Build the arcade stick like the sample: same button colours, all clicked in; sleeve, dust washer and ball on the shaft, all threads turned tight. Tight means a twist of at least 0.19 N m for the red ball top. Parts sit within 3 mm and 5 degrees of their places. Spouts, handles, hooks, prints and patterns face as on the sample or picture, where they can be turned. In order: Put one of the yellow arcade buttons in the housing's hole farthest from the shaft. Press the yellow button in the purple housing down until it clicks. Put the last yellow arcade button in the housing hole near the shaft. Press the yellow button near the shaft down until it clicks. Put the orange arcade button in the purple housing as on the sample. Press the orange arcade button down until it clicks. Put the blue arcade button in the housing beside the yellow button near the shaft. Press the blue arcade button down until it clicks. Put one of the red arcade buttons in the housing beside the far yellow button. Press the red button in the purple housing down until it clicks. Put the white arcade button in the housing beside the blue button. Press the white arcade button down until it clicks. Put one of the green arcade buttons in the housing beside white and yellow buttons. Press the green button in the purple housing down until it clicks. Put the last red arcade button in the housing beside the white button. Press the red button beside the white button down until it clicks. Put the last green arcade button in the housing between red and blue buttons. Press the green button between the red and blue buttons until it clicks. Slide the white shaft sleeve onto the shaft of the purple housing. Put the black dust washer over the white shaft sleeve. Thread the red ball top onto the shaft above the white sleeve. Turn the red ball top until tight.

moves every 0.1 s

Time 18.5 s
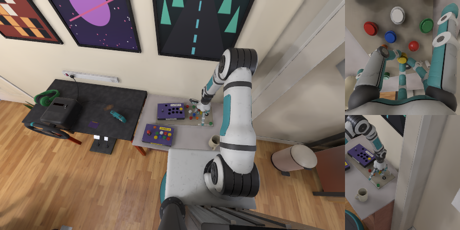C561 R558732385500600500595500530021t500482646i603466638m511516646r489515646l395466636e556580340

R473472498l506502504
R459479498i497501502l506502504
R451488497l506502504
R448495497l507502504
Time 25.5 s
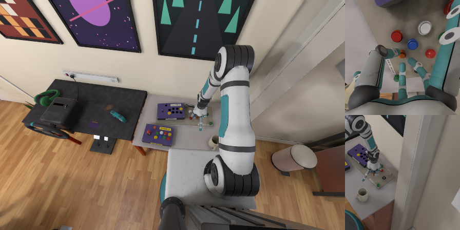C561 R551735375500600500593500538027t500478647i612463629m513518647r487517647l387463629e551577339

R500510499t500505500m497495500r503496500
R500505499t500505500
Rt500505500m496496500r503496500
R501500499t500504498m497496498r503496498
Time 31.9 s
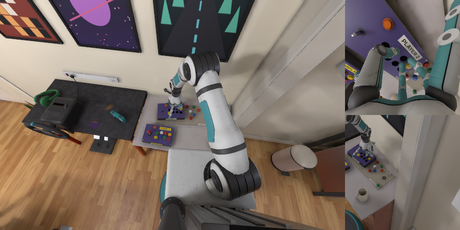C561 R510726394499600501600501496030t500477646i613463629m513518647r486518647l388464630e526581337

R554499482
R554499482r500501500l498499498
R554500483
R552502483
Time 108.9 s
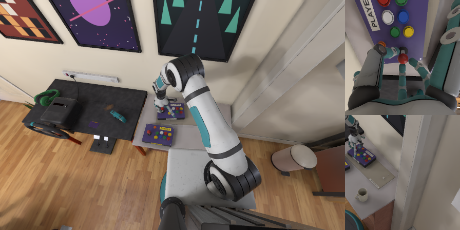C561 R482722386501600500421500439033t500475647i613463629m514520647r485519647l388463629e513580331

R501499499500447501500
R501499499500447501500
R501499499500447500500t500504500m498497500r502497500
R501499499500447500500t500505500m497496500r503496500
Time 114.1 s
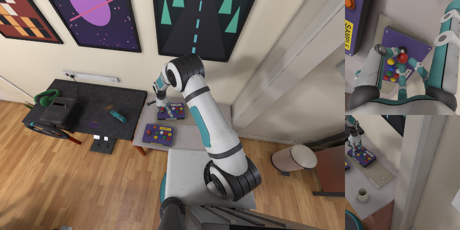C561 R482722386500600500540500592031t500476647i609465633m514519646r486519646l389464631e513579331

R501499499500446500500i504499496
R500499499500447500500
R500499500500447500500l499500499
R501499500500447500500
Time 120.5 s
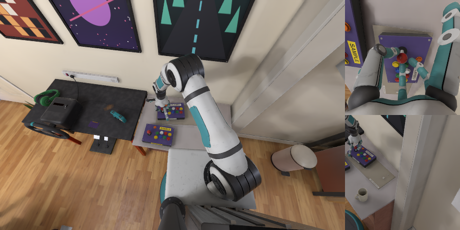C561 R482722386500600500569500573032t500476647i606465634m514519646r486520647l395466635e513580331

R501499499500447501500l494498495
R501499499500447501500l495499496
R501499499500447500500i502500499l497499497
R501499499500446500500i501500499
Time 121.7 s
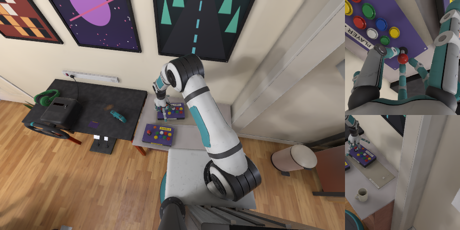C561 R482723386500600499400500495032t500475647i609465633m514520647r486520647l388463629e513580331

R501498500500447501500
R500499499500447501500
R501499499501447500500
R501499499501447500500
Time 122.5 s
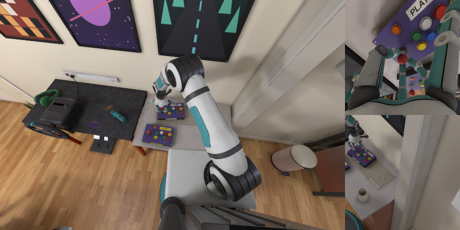C561 R482722386500600500507500400027t500479647i609465633m513518647r487518647l388463629e513580331

R500499499500475500500t500506500m497495500r504495500
Rt500504498m498497498r504497498
R501499499t500513492i502499499m493490493r509490492l502501502
Rt500518488i498500501m490487490r511486489l505502504
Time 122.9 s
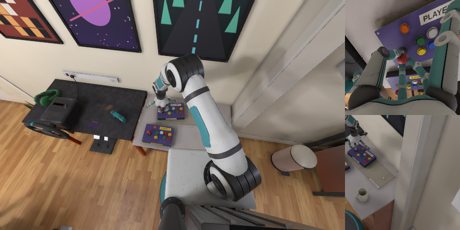C561 R482722386501600500528500404022t500482647i609465633m511515647r488516647l388463629e513580331

R501499499500509500500t500516490i495502504m491489492r510487491l506502505
R501499499500529500500t500517490i494502505m490488491r511486490l506502505
R501499499500546500500i494502505l506502505
R501499499500552500500t500519488i494502504m488487490r512484489l506502504
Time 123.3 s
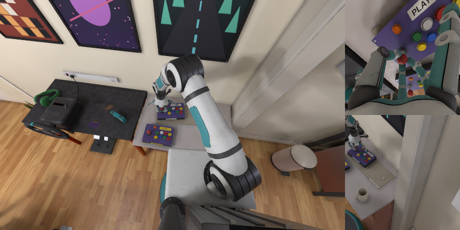C561 R482723386501600500491500400020t500483646i604466637m511514646r488515647l395466635e513580331

R501500499500553500500t500522486i494502504m487484488r514482487l506502504
R501500500501554500500t500524483i495502503m485483486r515480484l506502504
R500500500501554500500t500524484i494502504l506502504
R500500500500553500500t500523484l505502503
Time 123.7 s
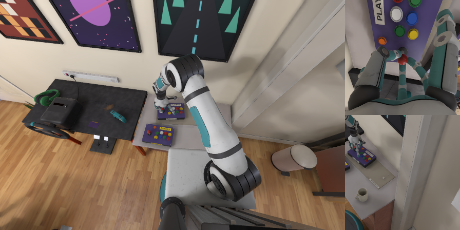C561 R482723386501600500423500437020t500483645i597469641m511514646r489516646l402468640e513580331

R500501500500553500500i496501502l506502503
R501501500500554500500
R501501500501554500500m484483486r514480485l504501502
R501501500501553500500i498501501l503501502
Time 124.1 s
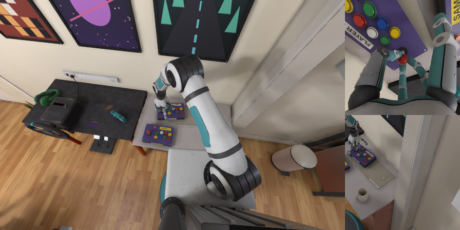C561 R482723386500600499400500501020t500483645i593470644m512514646r489516646l407470642e513580331

R501501500500553500500
R501501501500554500500t500523485i497501501l503501502
R501501501500554500500
R501501500501553500500
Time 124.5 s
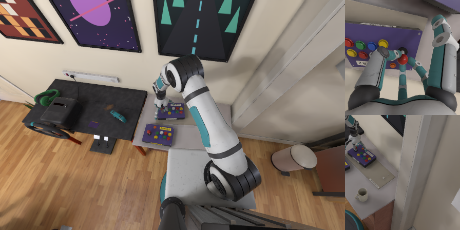C561 R482723386500600499438501578020t500483645i590471645m512514646r490515646l410471645e513580331

R502501500501553500500i499500500m482484486
R502501500500554500500
R502501500500554500500
R502501500500554500500
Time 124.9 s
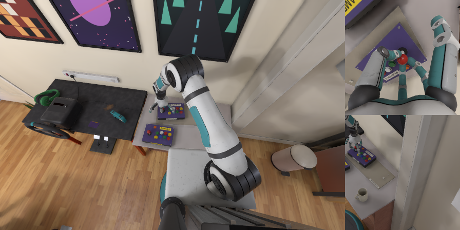C561 R482723386500600500513500599020t500483645i589471645m512514646r489515646l411471645e513580331

R502501500501553500500
R502501500501553500500
R502500500500554500500
R503501499500554500500
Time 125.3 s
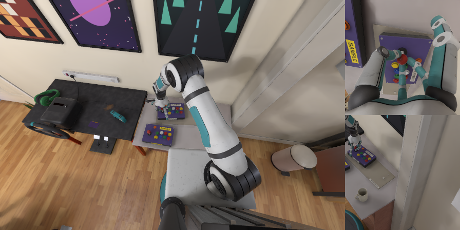C561 R482723386500600500580500561020t500483645i589471645m511514646r489515646l411471645e513580331

R503501499500553500500
R502500499500553500500t500517490m488489491r510486491
R502500499500554500500t500505498m496497498r503496498
R502500499500554500500t500499500m501500500r500501500
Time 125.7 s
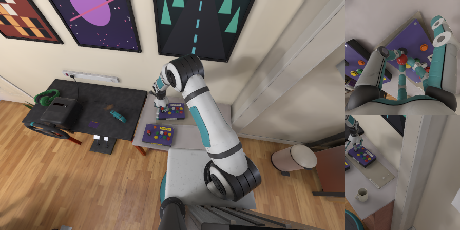C561 R482723386500600500599500486021t500482646i589471645m511514646r488515646l411471645e513580331

R502499498500553500500m501500500
R501499498500548500500m500501500
R501499499500514500500t500500499m500501499r500500499
R501498499500473500500t500497499i502500499m501504499r498502499l498499499
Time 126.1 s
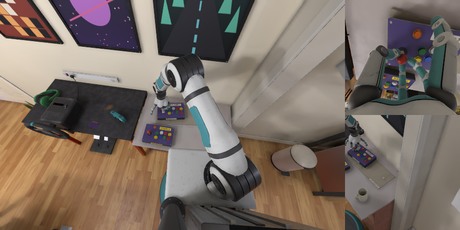C561 R482723386500600500576500435024t500480646i589471645m512515646r487517647l411471645e513580331

R501498499500451500500r498503500
R501498499500447500500r498503500
R501498499500447500500t500499500i507497497m501501501r499501500l493498496
R500498499500447500500t500499501i514495492m501501501r500501500l488496493
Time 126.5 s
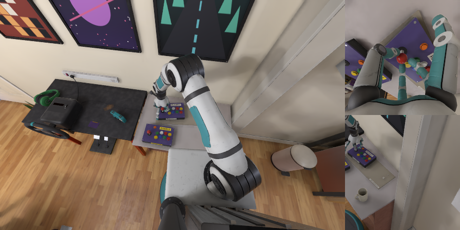C561 R482723386500600500600500505030t500477645i592470643m514518645r485519646l408470644e513580331

R500499499500446500500i515495490l487496492
R501499500500446500500t500499501i513496491m500501501l488496492
R501499500500447500500i510497492l490497493
R501499499500447501500l492497494
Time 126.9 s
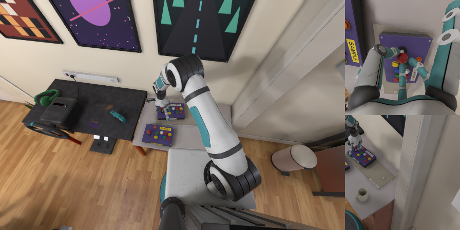C561 R482723386500600500567500575032t500476646i610464632m514519647r486520646l393465634e513580331

R501499499500447501500i503499497l495498495
R501499499500447500500i504499496l497499497
R501499499500446500500i504499496
R500499499500446500500i504499496l496499496
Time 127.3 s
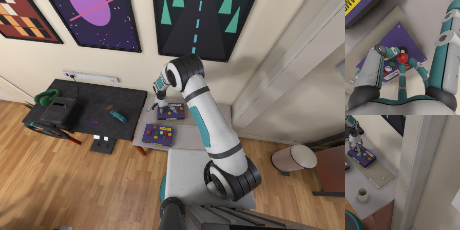C561 R482723386500600500493500600032t500476647i610465632m514520647r486520646l390464632e513580331

R501498499500447500500
R501499499500447500500
R501499499500447500500
R501499500500446500500l497499497
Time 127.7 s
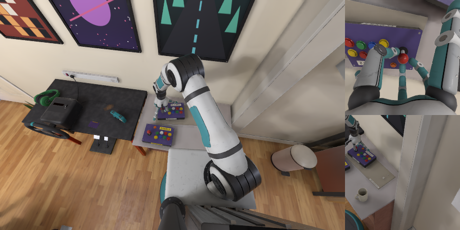C561 R482723386500600499425500566032t500476647i610465632m514520647r486520646l389464631e513580331

R500498500500446500500
R500499499500447500500
R500499499500447500500
R501499499500447500500
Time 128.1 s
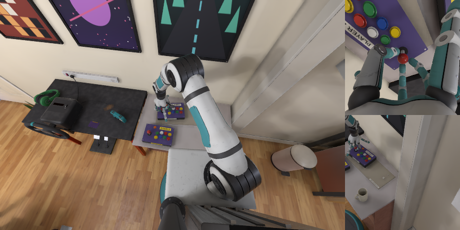C561 R482723386501600499400500492032t500476647i610465632m514520647r486520646l389464630e513580331

R501499499500447501500
R501499499500447501500
R501498499500446500500
R501498499501446500500
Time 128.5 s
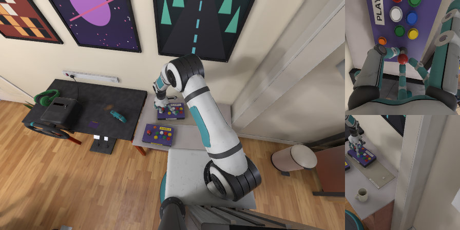C561 R482723386500600499436500423032t500476647i610465632m514520647r486520646l388464630e513580331

R500499499501447500500i503499497m500499500l499500499
R501499499500447500500t500504500m498496500r502498501
R501499499500447500500t500505500m497496500r502497501
R501499499500458500500t500505500m496496500r503496500l498499498
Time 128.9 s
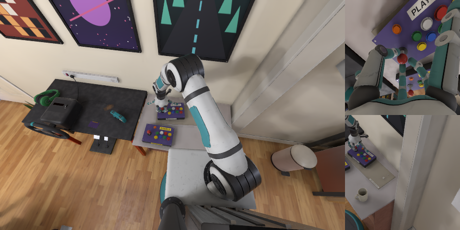C561 R482723386500600500509500400027t500479647i610465632m513517647r487519647l390464631e513580331

R501499499500479500500t500505500m496495500r503495500
Rt500501500m499499500r502497500
Rt500510494i501499499m495492494r506492495l500500499
Rt500519488i499500501m490484489r511485489l503501502
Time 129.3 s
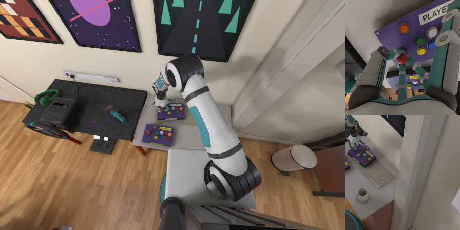C561 R482723386500600500528500404022t500481647i610465632m511516647r488516648l389464631e513580331

R500500500500512500500t500523484i495501504m488481486r513483486l506502505
R500499500500532500500t500524484i493502506m487481486r514482486l506502505
R501499499500547500500i493502506m486481485r513481485l504501503
R501500499501552500500i494502504l502501502
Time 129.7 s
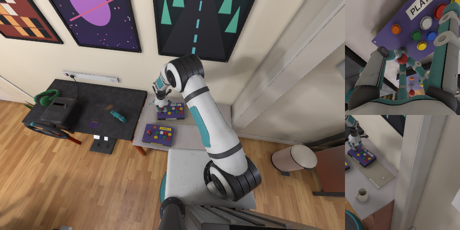C561 R482723386501600500487500401020t500483645i604466637m511514646r490516646l398467639e513580331

R501500500501549500500
R501500500500540500500
R501501500500533500500
R501501500500530500500i503499498l501500501
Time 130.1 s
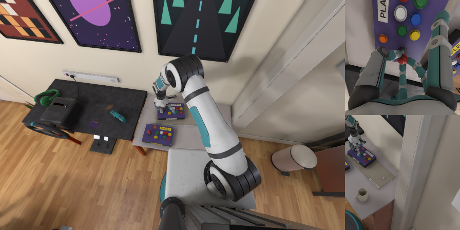C561 R482723386501600500432500427020t500483645i596469642m511515646r490516646l399467639e513580331

R501501500500529501500
R501502500500529501500
R501502500500529500500
R501502500500529500500r511480486
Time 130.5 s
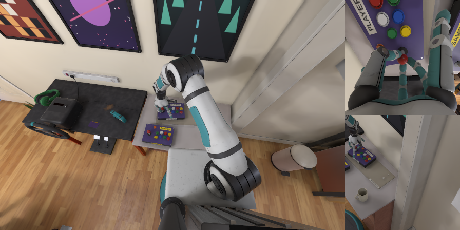C561 R482723386500600499407500462020t500483645i597468642m511514646r490516646l402468641e513580331

R501502500501529500500
R501502500501530500500
R501502500500530500500
R501502500500529500500
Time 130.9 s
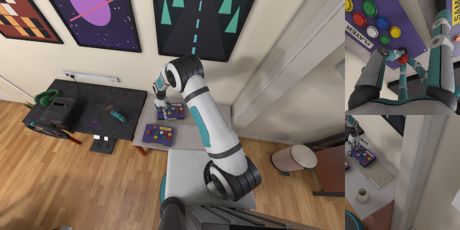C561 R482723386500600500400500505020t500483645i598468642m511514646r490516646l402468641e513580331

R501502500500529500500
R501501500500529500500
R502501500500529500500
R502502500501529500500
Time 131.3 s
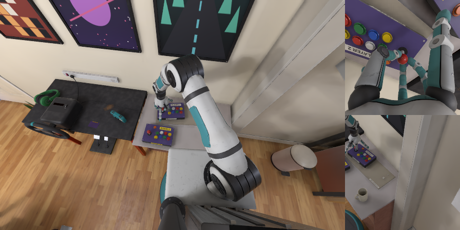C561 R482723386500600499411501547020t500483645i598468642m511514646r490516646l402468641e513580331

R502502500501529500500
R501501500500529500500
R502502500500529501500m485481485r510480487
R502502500500529501500
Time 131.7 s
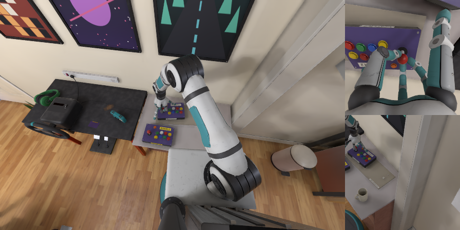C561 R482723386500600499439500579020t500483645i598468642m511514646r490516646l402468641e513580331

R502501500500529500500
R502502500500530500500
R502502500501530500500
R502501500501529500500
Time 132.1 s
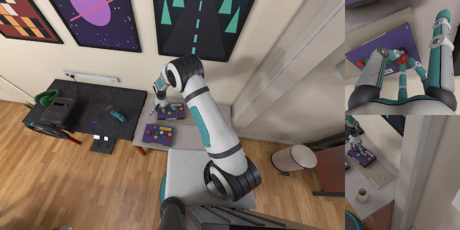C561 R482723386499600500479500598020t500483645i598468642m511514646r490515646l402468641e513580331

R502501500500529500500
R502502500500529500500
R502502500500529500500
R502501499500529500500t501524484r509480487
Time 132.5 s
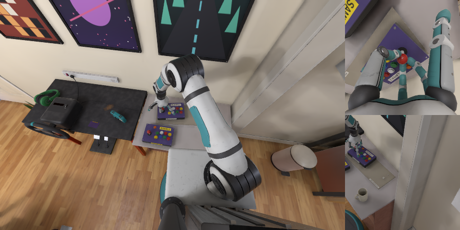C561 R482723386499600500522500598019t500482645i598468642m511514646r490515646l402468641e513580331

R502501499500529500500
R502502499500529499500
R502501499500530499500
R502501499501530500500
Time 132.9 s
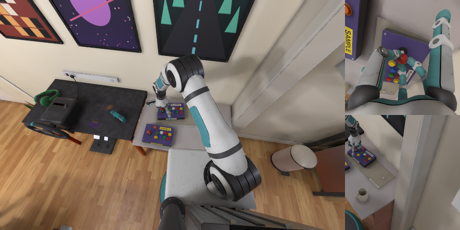C561 R482723386500600500561500579019t500483645i598468642m512514646r490515646l402468641e513580331

R502502499501529500500
R502501499500529500500
R502501500500530500500t501524484m483483485r507479487
R502502500500530500500
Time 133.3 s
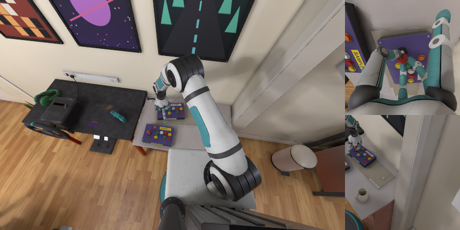C561 R482723386499600500589500546019t500482645i598468642m512513646r491516646l402468641e513580331

R501501500500530500500t501524484
R502501500500530499500t501524484r506478487
R502501500500527499500t501524484
R501501499500519500500t501524484m482484485
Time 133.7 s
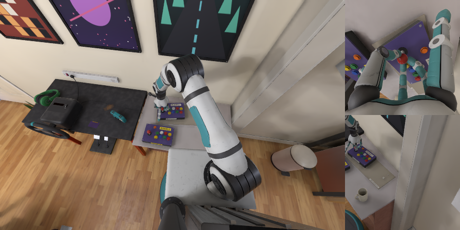C561 R482723386500600500600500507020t500483645i598468642m513513646r491516646l402468641e513580331

R502501500500513500500t502524484
R501499499500500500500t502524484m481484485r505477487
Rt502524484r504477487
Rt502524484m480484485
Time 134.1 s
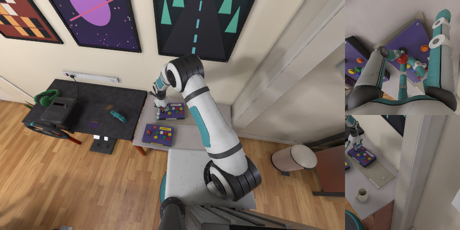C561 R482723386500600500600500501019t500483645i598468642m512513646r491516646l402468641e513580331

Rt502524484m481484485
Rt502524484
Rt502523485m483483486r506479487
R501499499500498500500t501511494i501500499m491492494r503490495
R501499499500495500500t500499500i501500500m499500500r500500501l499500500
R501499499500495500500m500501500r499500500
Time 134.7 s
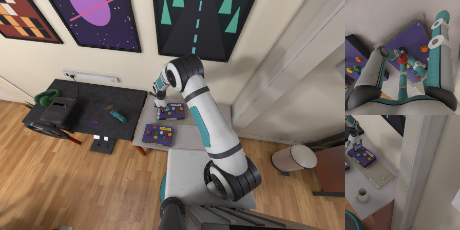C561 R482723386500600500600500506021t500482646i596469642m513514646r491516646l402468641e513580331

Rr499500500
Rt500500499m500500499r499500499
Rt500499499i499500501m500501499r499501499l501500501
R501493499t500495500i501499499m503505500r496504500l499500500
R501483499t500489500i508497494m505510500r493507500l492497494
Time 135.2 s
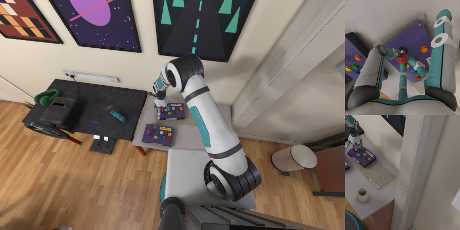C561 R482722386500600500600500508026t500479645i598468641m514516646r489518646l401468641e513579330

R504472500501500501500t500487501m506512501r491509501l490497492
R509464500503500502500t500488501i509497493m506511501r491510501l492497494
R522464499505500506500t500489501i508498493m506510501r492510501
R539470500509500509500t500489500i507498494m507509500r493510500l496499497
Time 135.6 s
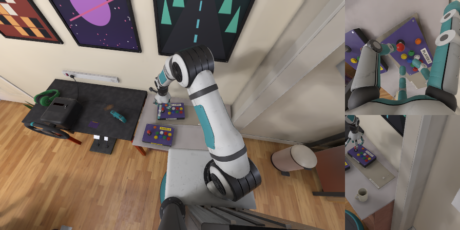C561 R487709386495600504600504508056t500463647i607465634m521529647r479529647l393465635e519567326

R546478500510500510500t500489500m507510500r493509500l495499496
R541484500508500509500t500489500i503499497m507510500r493509500l495499495
R536489500507500508500t500489500m507510500r492510500l496499496
R534490500507499507500t500488500m507510500r492510500
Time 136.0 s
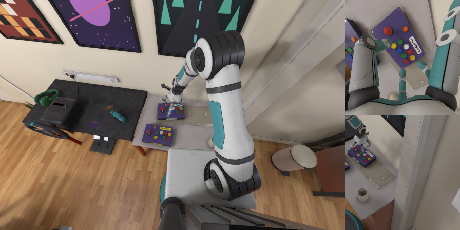C561 R503702387482597516598517509083t500450647i611464631m529540647r471540647l389464631e532557322

R532491499507499507500t500488500i503499497m507510500r493510500
R530491499506500506500t500489500i503499498m507510500r493510500
R530492499506500506500t500489500m507510500r493510500
R531491500507500507500t500489500m507509500r493510500
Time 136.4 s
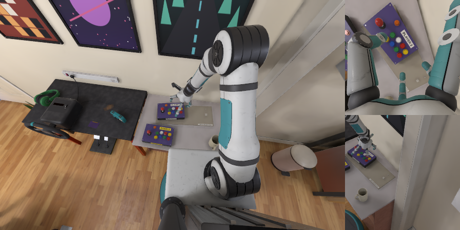C561 R516698388472593525596526511112t500435647i612464630m537552647r463552647l387464629e542552320

R534490500507500507500t500492500m505507500r494507500
R536489500508500507500t500495500
R540488500509500509500m502502499
R548486500510499511500
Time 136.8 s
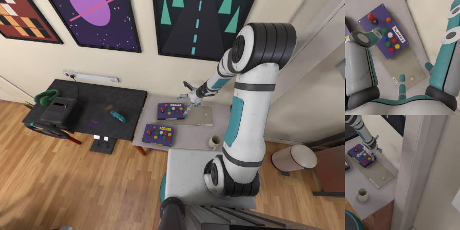C561 R531693389462585536592535514129t500427647i612463629m542558647r457558647l387464629e554550318

R554485501512499511500
R555485501512500512500
R547487500510500510500
R535490500507500507500
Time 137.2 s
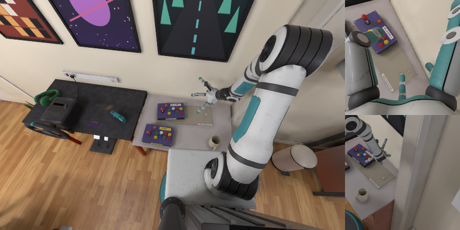C561 R552687390449571548585547522129t500427647i612463629m543559646r457558647l387464629e570551317

R520494500505500505500
R508497499
hold
hold
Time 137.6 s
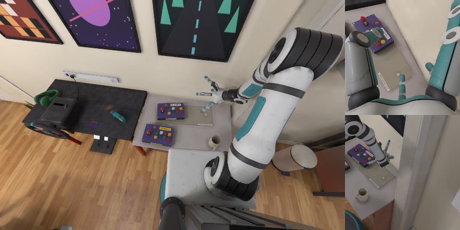C561 R558685390445566551583550524129t500427647i612463629m543559646r457558647l387464629e575553316

hold
hold
hold
hold
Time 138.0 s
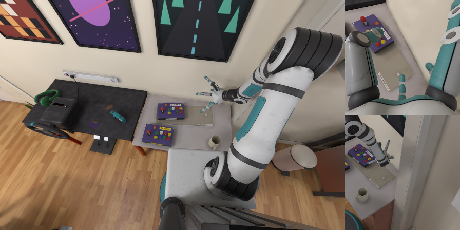C561 R558685390445567551583550524129t500427647i612463629m543559646r457558647l387464629e575553316

hold
hold
hold
hold
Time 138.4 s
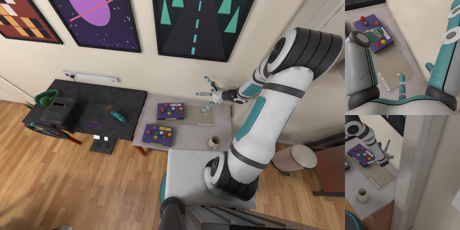C561 R558685390445567551583550524129t500427647i612463629m543559646r457558647l387464629e575553316

done
